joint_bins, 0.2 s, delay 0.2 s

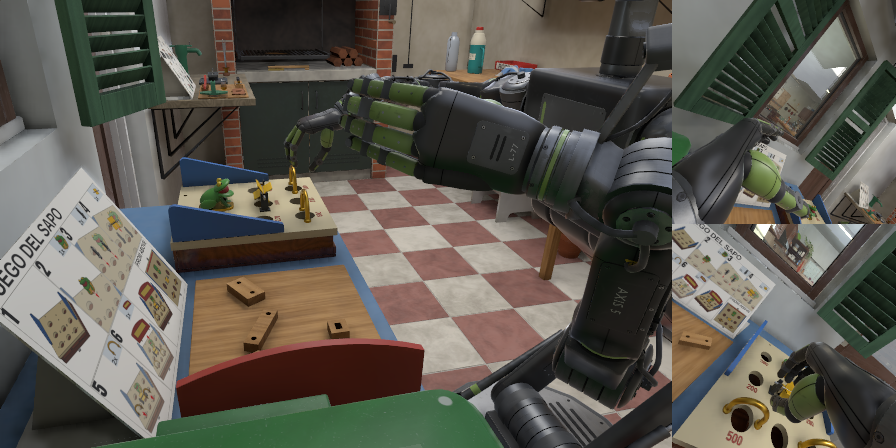R joints 67 76 -63 122 46 -58 54, 514 -316 198, 32 1 -95, 95 1 32, 26, tips 15 26 124, 21 67 125, 4 67 126, -13 68 122, -27 70 110. L joints 43 21 28 108 80 -82 48, 492 266 430, 19 -98 -5, -94 -17 -29, 96, tips 15 12 123, 21 -106 124, 4 -106 125, -13 -107 122, -28 -104 102. Torso joints 305. Base. Camera 660 710 518, -19 -89 -41, -98 21 1

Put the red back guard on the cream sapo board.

128 128 128 128 128 128 128 70 128 128 128 128 128 128 128 128 128 128 128 128 128 128 128 128 128 128 128 128 128 128 255 128 128 128 128 128 128 128 128 128 128 128 128 128 128 128 128 128 128 129
